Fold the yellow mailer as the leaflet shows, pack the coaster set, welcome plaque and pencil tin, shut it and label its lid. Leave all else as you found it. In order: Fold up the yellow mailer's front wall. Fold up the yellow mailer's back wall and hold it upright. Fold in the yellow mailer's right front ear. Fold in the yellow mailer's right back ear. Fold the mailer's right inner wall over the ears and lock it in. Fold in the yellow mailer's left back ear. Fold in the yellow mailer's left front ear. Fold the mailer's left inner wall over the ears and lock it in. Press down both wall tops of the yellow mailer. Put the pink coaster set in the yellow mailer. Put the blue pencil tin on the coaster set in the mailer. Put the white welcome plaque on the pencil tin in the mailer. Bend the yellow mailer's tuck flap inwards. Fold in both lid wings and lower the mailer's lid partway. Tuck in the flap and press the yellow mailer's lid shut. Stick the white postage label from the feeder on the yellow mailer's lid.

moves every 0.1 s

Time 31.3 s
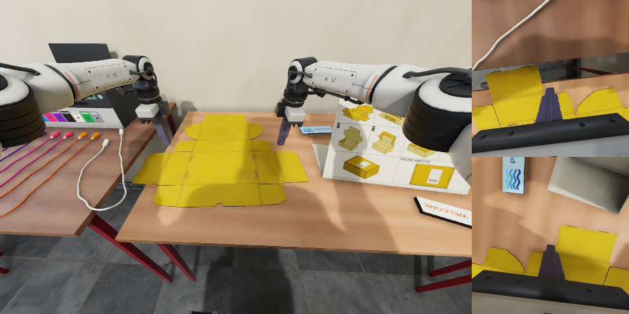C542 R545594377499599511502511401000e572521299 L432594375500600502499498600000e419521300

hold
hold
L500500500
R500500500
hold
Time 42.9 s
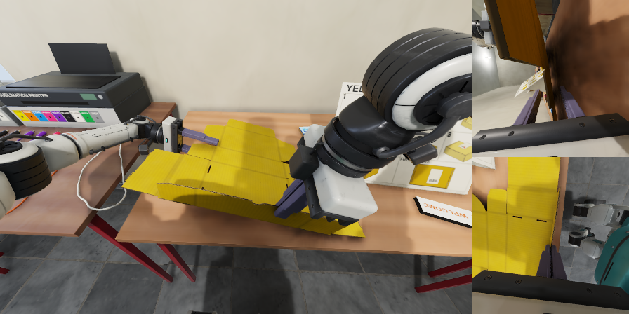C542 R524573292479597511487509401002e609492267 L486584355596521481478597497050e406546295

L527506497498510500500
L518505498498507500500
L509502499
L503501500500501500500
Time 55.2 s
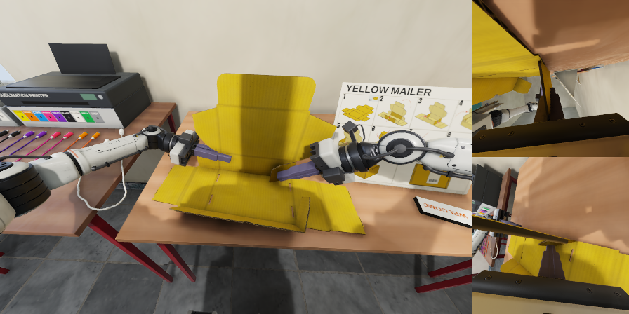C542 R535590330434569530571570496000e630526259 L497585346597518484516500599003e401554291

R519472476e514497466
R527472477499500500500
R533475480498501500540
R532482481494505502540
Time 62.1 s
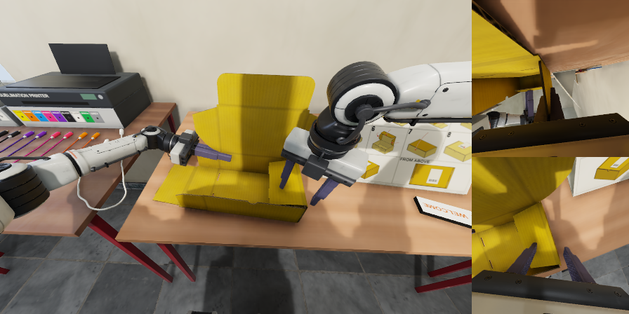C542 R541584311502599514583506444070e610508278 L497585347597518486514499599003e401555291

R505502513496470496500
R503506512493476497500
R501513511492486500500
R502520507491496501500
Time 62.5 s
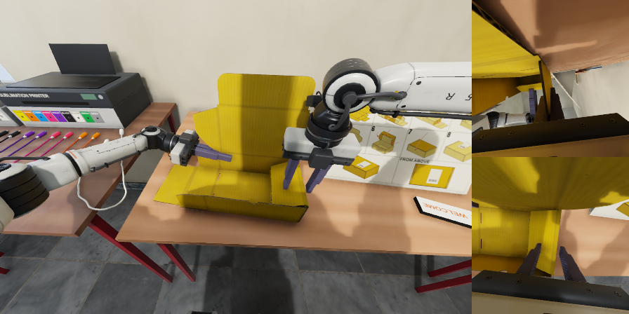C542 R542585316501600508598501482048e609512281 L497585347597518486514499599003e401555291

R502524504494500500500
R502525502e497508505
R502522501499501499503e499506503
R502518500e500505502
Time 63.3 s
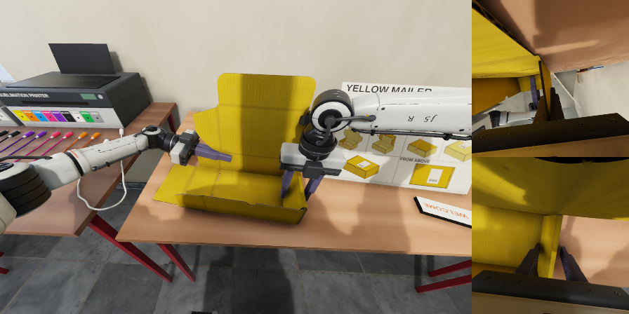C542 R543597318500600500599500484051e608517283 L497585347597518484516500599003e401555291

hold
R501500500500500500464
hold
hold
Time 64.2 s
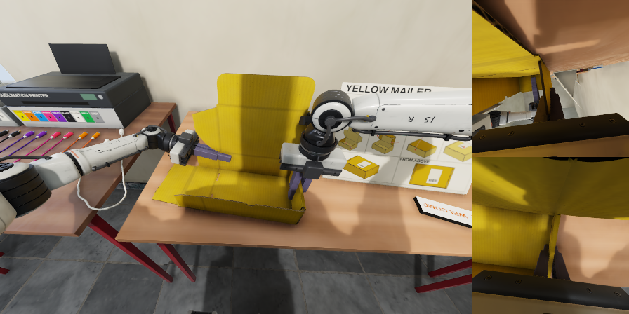C542 R544598318500600500599500484009e609517283 L497585347597518485516500599003e401555291

R499515501
R500517500
R500517500
R500515499
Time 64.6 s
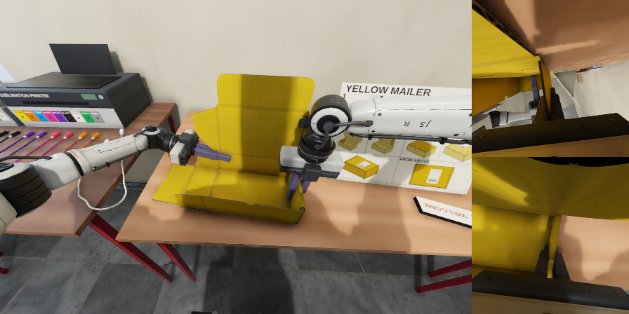C542 R543600318500600501599500484010e609518284 L497585347597518485516499599003e402555292

hold
hold
hold
R500509499499501500495 L501504499499501500540
R500506499499500500495 L501504499499501500540
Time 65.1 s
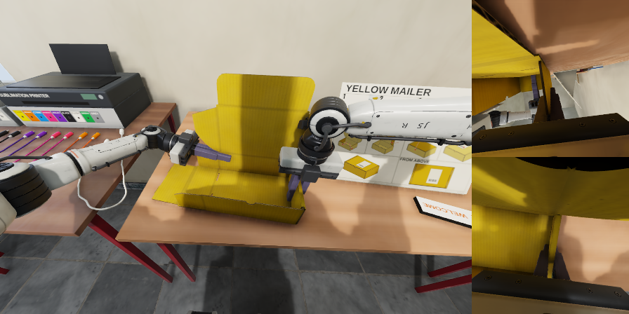C542 R543601318500600501599500484009e608518284 L497585347597518484516500599003e402555292

R500504499499500500495 L501504499500501500540
R500503499 L501504499500501500540
L499499501500500499523
L490499502
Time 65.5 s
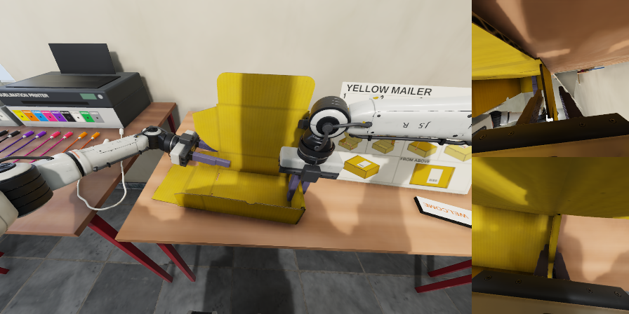C542 R543600318500600501599500484009e609518283 L497586347597518484516499599044e402555291

L479500504
L468501507501500503500
L459501508503500506500e490486498
L456501510506500512500
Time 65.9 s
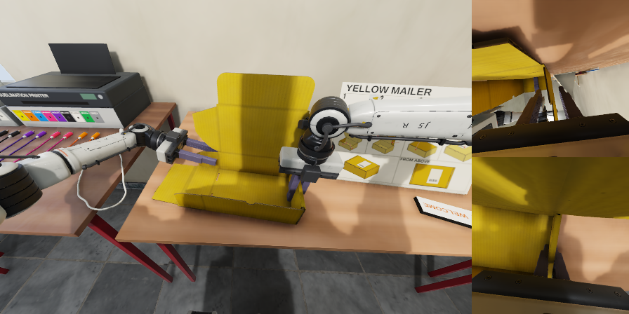C542 R543601318500600501599500484009e609518283 L486586349597521484516499599044e398552290

L457503511509500517460
L460504513512501520460
L465506516515501521460
L484510520521503517460
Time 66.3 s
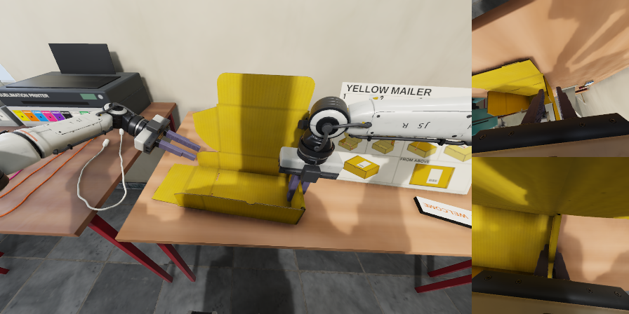C542 R543601318500600501599500484009e609518283 L467588354588547489518488598032e394542288

L506514519526506511479
L522514507527509507500
L527511492526511504500
L516507479523512503500e481498484
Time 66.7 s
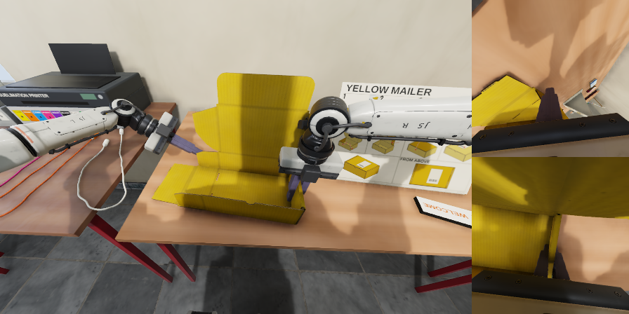C542 R543601318500600501599500484009e608518283 L472594358578563503535452581000e391541287

L502503471520514502500e477496479
L499500468520517503500
L503501469520518504500
L510501472521519504500
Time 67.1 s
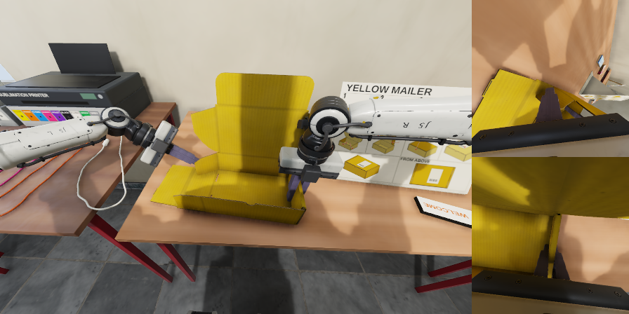C542 R543600318500600501599500485009e609518283 L474594345576565506554433551000e383539278

L515501476522520503500
L520499481522520503500
L523500485521520504500
L526500491521519504500
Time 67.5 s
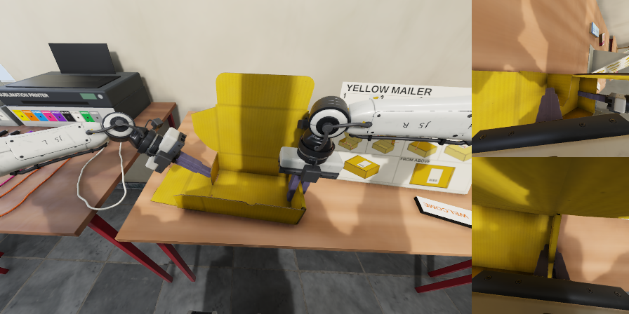C542 R543600318500600501599500485009e609518283 L482594336573568506567426507000e382540277

L528501497519517503500
L529501504512511501500e515498516
L528500510505504500500
L522499514
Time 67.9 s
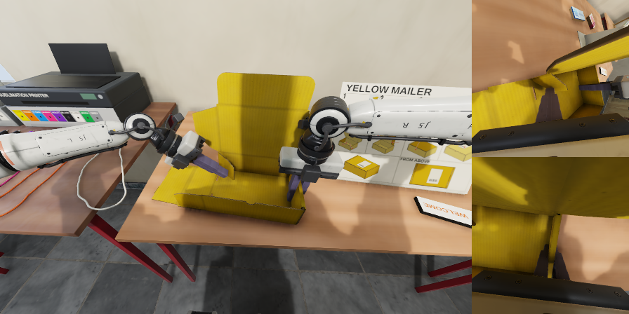C542 R543600318500600501599500484009e609518283 L493594336572569507568430481000e389540284

L515500513500500500500
L508500508
hold
hold
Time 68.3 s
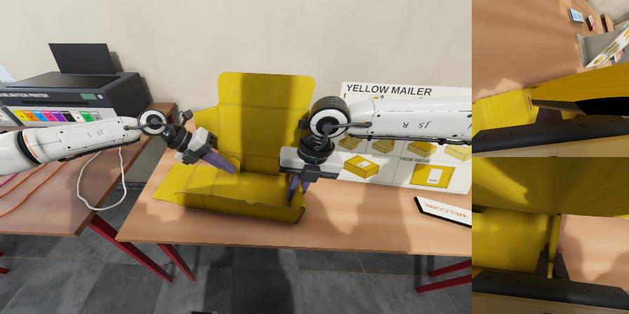C542 R543600318500600501599500483009e608518283 L499594341572569507568430480000e393540288

hold
hold
hold
L499500499
L495495493
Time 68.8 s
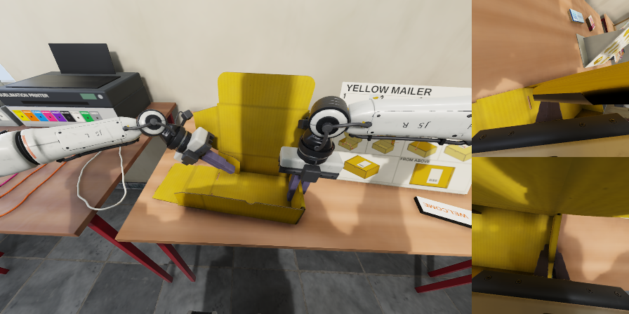C542 R543600318500600501599500483009e608518283 L498594340572569507568430481000e392540288

L489489487
L478486481
L469485478
L463488478499500500500
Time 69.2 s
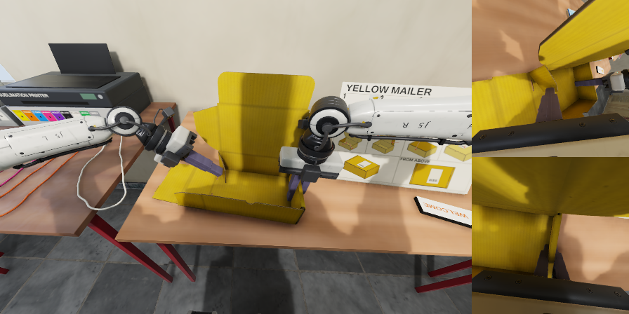C542 R543600318500600501599500483009e609518283 L489588333572569507569430481000e383537279

L459493480497499500500
L461496483492496500500
L465498485488494501500e484495476
L471500488485493501500e489494483
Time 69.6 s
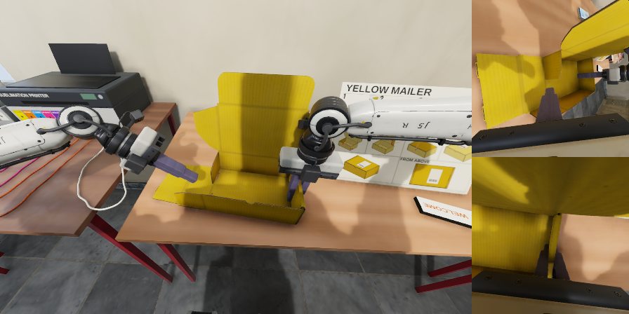C542 R543601318500600501599500483009e609518283 L470586324572570504570429495000e374537265

L475500490484492501500
L477501491485491501500
L478502488485492501500
L479505479487493501500
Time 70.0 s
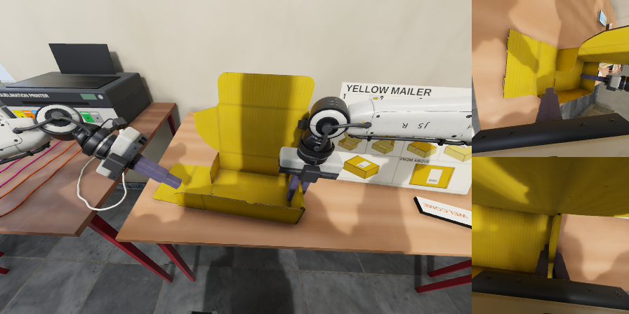C542 R543601318500600501599500483009e608518283 L460586318571570497569431521000e371536259

L482509470489494501500
L493512465
L507514469
L519515487501501500500
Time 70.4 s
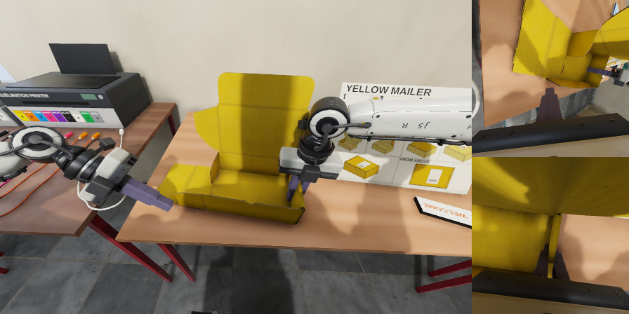C542 R543601318500600501599500483009e609518283 L458591305571570495569433528000e367537249

L526512506503502500500
L521507520506504500500
L513502528510506500500
L514499529512507499500e510499523
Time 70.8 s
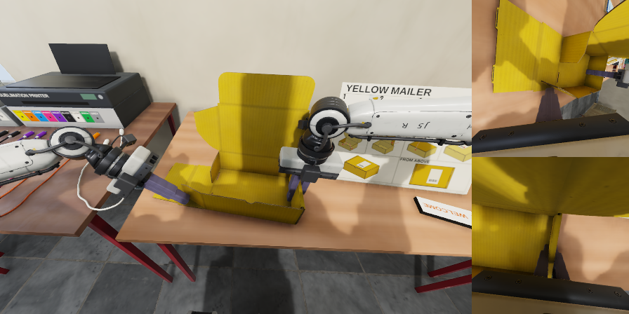C542 R543601318500600501598500483009e609518283 L468594314571571498570430515000e370538258

L519499526512507499500
L525499519513507499500
L529499513514507499500
L531499505514507499500
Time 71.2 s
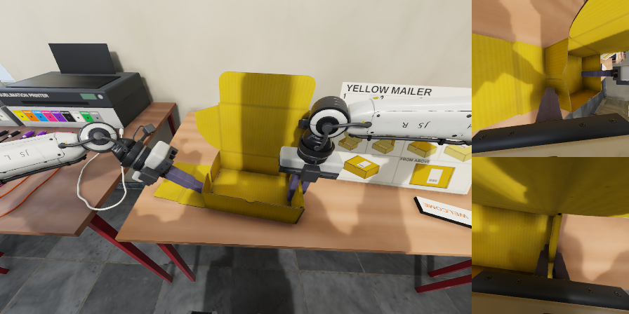C542 R543601318500600501598500482009e609518283 L479594321571570503570429493000e375539268

L531500498513507499500
L529500490509505499500
L525501483504502499500e506496508
L518501482
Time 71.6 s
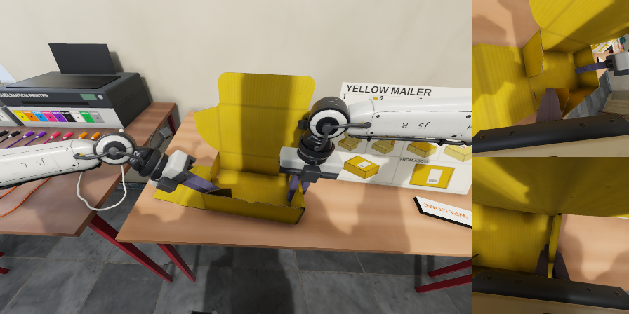C542 R544601318500600501599500484009e608518283 L491594316572569507568430480000e378539273

L512500485
L506500491
L502499498
L498492506
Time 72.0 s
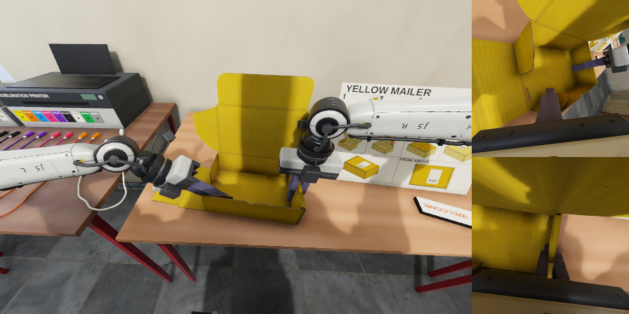C542 R543601318500600501599500484009e608518283 L493594314573569507568430481000e379538274

L494484513
L485476519
L477471522
L470471522
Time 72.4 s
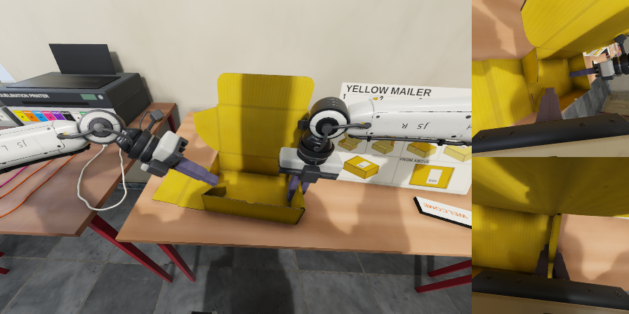C542 R543601318500600501599500484009e608518283 L486582322573568507568430481000e378536272

L465476520499499501500
L460486518497497501500
L456496516494495501500
L454505514491493502500e493499487
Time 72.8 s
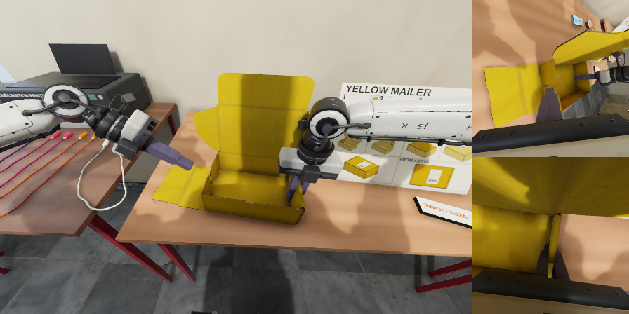C542 R543601318500600501599500484009e609518283 L467577329571570506570429489000e374535266

L455510513490492502500e494498488
L456514512491492502500
L456517512492493502500
L459523510494495502500
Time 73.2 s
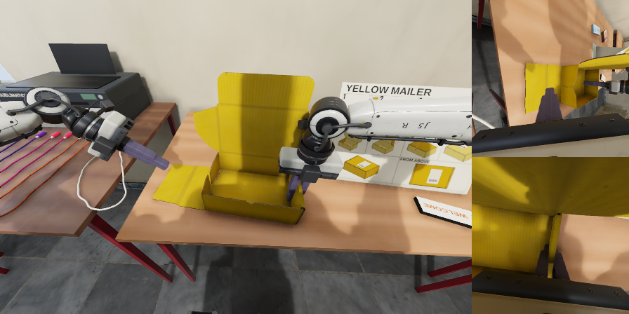C542 R543601318500600501599500484009e609518283 L447584334569572505572431507000e372535262

L464527508497497501500
L472525505
L480519504
L490510502
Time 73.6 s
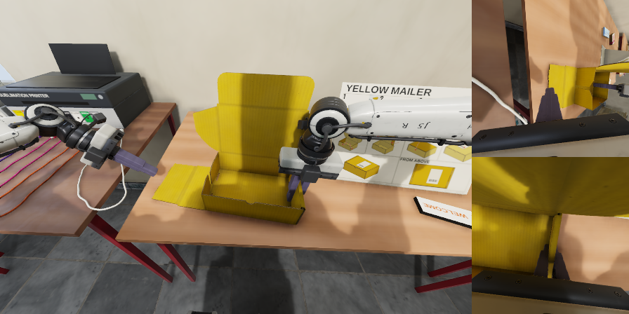C542 R543601318500600501599500484009e609518283 L436593336569572505572431509000e371538261

hold
L500501500
hold
L500501501
R500502499499500501500 L502506502
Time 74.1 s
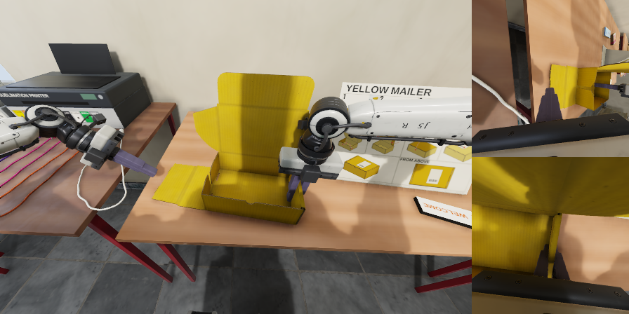C542 R543601318500600501599500484009e608518283 L435594337569573505572431509000e371538261

R500502500500500502500 L504511504
R500502500500500504500
R500502500500501505500 L500502501
R500501500500501504500 L500500500
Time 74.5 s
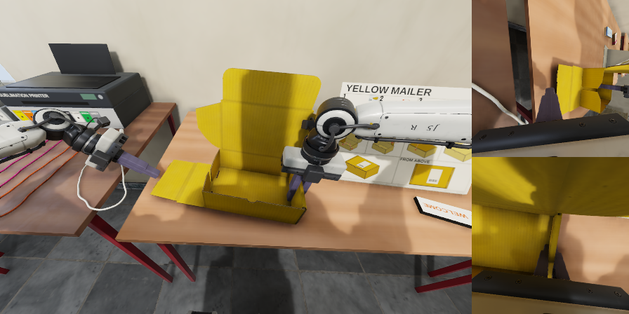C542 R543601318495600502598505483009e611519282 L436597337569573505572431509000e372539262

R500501501500500504500
R499501501500500504500
R500501500500500504500 L501500500
R500501500 L504500499
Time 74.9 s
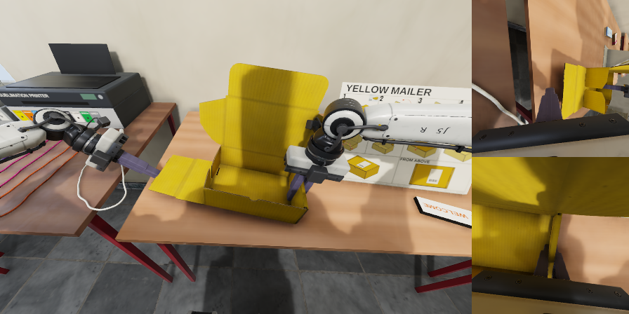C542 R543601318490599502598510483009e614521280 L437597337569573505572431509000e372539262

L509501498
L515501498
L519501497e501496503
L516501497
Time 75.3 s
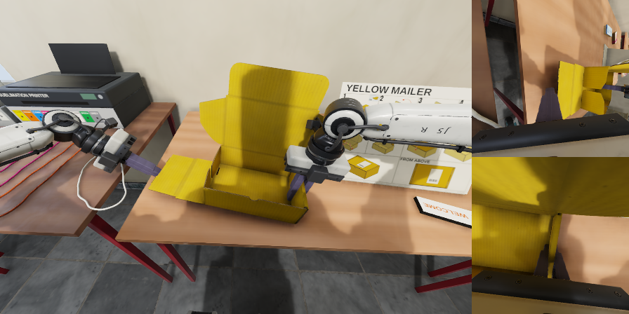C542 R543600318490600502598510483009e614521279 L442597336568573505572432509000e372538263

L511500498
R499501500499500499500 L506501499
R499501500499500498500
R499501500499500498500 L501500500
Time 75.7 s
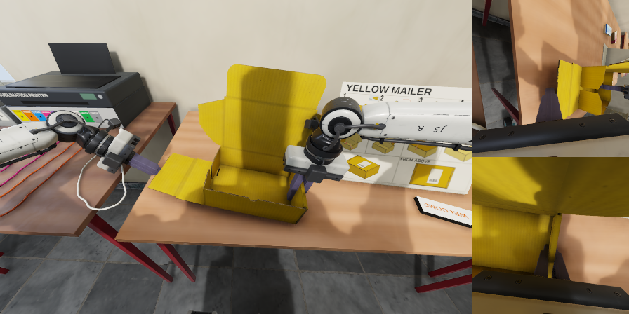C542 R543600318492600502598508483009e613520280 L445597336568573505572431509000e372538263

R499501500499500497500 L501499500
R499501500498500496500 L505493499
R499501500498500497500 L509487499500500501500
R499501500499500498500 L514481498501501504500
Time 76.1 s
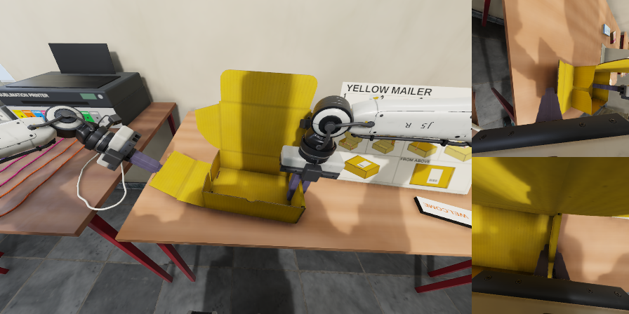C542 R543600319498600501598502483009e610519283 L447594335568573505573432509000e373537263

R500501500499500498500 L519476496502502507500
L522475496502504511500
R499501500499500500500 L523476496502505515500
L523476496502505518500
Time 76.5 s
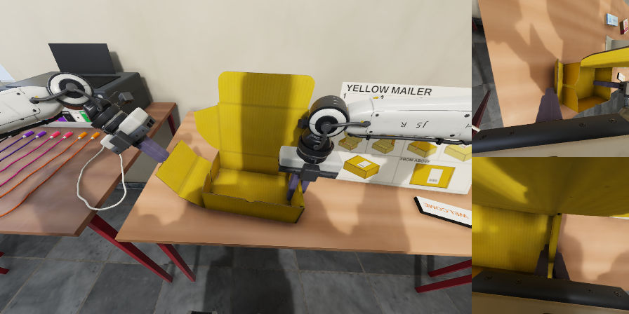C542 R543600319500600501598500483009e608519284 L457582334553585504585447502000e376531269

L523477496502506519500
L525479496502507520500
L526480495501507520500
L527482495500507521500e547466531
